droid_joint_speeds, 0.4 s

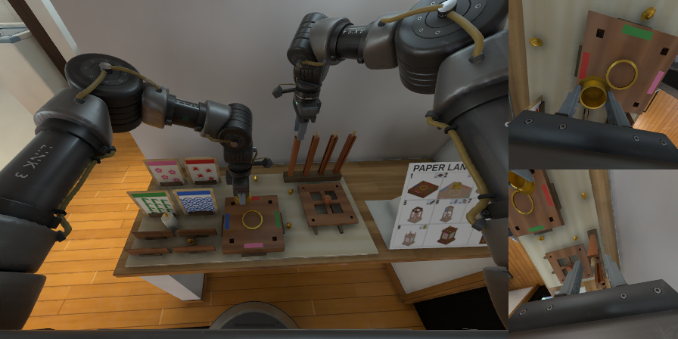R joints 114 3 -130 59 -69 39 53, 653 -158 265, 0 -1 -100, 100 5 0, 40. L joints 100 3 -116 94 -64 8 -86, 499 35 118, 0 0 -100, -100 -5 0, 44. Torso joints 697. Base. Head 0 48. Camera 129 -8 656, 67 0 -74, 0 -100 -1

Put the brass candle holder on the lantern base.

[0.00, -0.01, 0.00, -0.01, 0.00, 0.00, 0.00, 0.64, -0.16, -0.16, 0.03, 0.20, -0.01, -0.24, 0.35, 0.69, 0.000, 0.000, 0.000, 0.000, 0.00, 0.00]
